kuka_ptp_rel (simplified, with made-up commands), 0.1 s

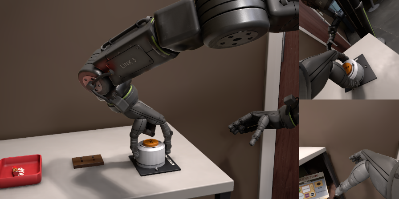R joints -32 3 -24 122 -46 -33 100, 382 -65 828, 60 53 -60, 73 -68 12, 81, tips 13 -10 103, 18 89 104, 3 90 105, -11 90 102, -24 88 86. L joints 88 44 -116 65 136 -80 -120, 503 277 892, 1 0 -100, 62 78 1, 56, tips 14 -7 104, 20 -78 107, 5 -74 105, -9 -36 47, -18 -35 43. Torso joints 748. Base. Camera 174 963 1207, 42 -87 -26, -90 -43 -2

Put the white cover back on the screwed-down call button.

L: PTP_REL {A1 -0.03, A2 0.11, A3 0.05, A4 0.06, A5 0.16, A6 0.17, A7 0.29}
L: GRIP(41.0)
L: SET_thumb({thumb_x -0.3, thumb_y 3.2, thumb_z 0.5})
L: SET_middle({middle_x -0.1, middle_y -2.3, middle_z 0.3})
